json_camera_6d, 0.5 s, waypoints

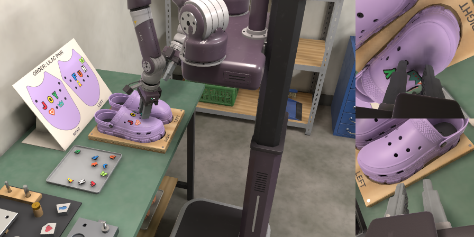R -64 -179 1563, -46 89 -2, -79 -40 46, 24. L -126 -22 1381, -20 73 65, 38 67 -64, 24. Base. Camera 903, -1 -81 -58
{"right": {"position": [-0.064, -0.179, 1.563], "rotation": [-0.404, -0.230, -0.885, -0.790, -0.401, 0.465], "gripper": 0.024}, "left": {"position": [-0.126, -0.022, 1.381], "rotation": [0.902, -0.118, 0.415, 0.382, 0.668, -0.638], "gripper": 0.024}, "base": [0.000, 0.000, 0.000]}

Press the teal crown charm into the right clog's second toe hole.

{"right": {"position": [-0.064, -0.179, 1.563], "rotation": [-0.404, -0.229, -0.886, -0.790, -0.401, 0.464], "gripper": 0.024}, "left": {"position": [-0.134, -0.011, 1.388], "rotation": [0.896, -0.129, 0.424, 0.394, 0.671, -0.628], "gripper": 0.000}, "base": [0.000, 0.000, 0.000]}
